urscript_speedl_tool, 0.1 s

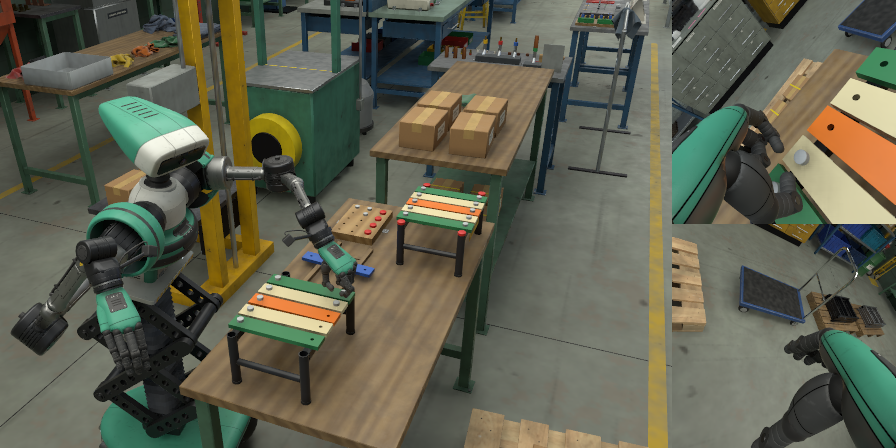R -432 874 1062, 0 100 1, 52 0 -85, 96, tips 15 -12 123, 21 106 124, 4 106 125, -13 107 122, -28 104 102. L -12 993 1424, 1 100 -3, -74 3 68, 13, tips 17 -27 107, 18 -65 107, 7 -44 67, -10 -41 60, -22 -41 54. Base. Camera 1179, -1 48 88, 100 2 0

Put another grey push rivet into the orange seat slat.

speedl(in_tool([0.000, 0.000, 0.000, 0.00, 0.00, 0.00]), a=5) # right
rq_move(0) # right
set_thumb([0.000, 0.000, 0.000]) # right
set_index([0.000, 0.000, 0.000]) # right
set_middle([0.000, 0.000, 0.000]) # right
set_ring([0.000, 0.000, 0.000]) # right
set_little([0.000, 0.000, 0.000]) # right
speedl(in_tool([-0.196, 0.124, -0.046, -0.03, -0.01, -0.17]), a=5) # left
rq_move(216) # left
set_thumb([0.000, 0.000, 0.000]) # left
set_index([0.000, 0.000, 0.000]) # left
set_middle([0.000, -0.003, 0.012]) # left
set_ring([0.000, 0.001, 0.016]) # left
set_little([0.000, 0.000, 0.011]) # left
set_base([0.000, 0.000, 0.00])
